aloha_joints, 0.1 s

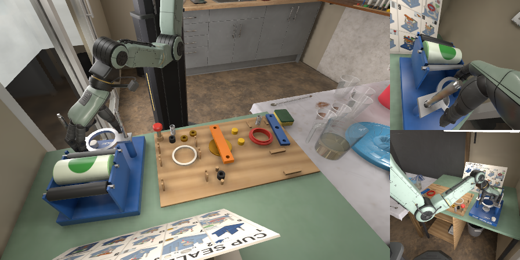R joints 59 12 100 -13 -77 18, 349 -512 911, -2 -2 -100, 19 -98 1, 105, tips 19 -8 149, 30 117 150, 8 116 150, -13 51 67. Torso joints 720. Camera 850 -519 1328, -57 44 -69, 62 79 -1
[1.037, 0.216, 1.743, -0.229, -1.339, 0.311, 0.91, 0.019, -0.008, 0.149, 0.030, 0.117, 0.150, 0.008, 0.116, 0.150, -0.013, 0.051, 0.067, 0.720]

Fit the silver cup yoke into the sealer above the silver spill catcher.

[1.037, 0.216, 1.743, -0.229, -1.339, 0.311, 0.99, 0.019, -0.012, 0.148, 0.031, 0.121, 0.151, 0.008, 0.122, 0.150, -0.013, 0.050, 0.074, 0.720]
